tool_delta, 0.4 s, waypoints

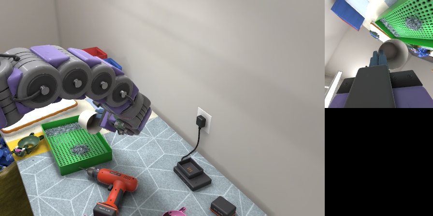R -206 613 978, -60 37 71, -33 69 -64, 6. Base. Camera 797, 2 51 86, 100 -4 0

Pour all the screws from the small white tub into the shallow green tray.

R547498437439528469494 B500500500
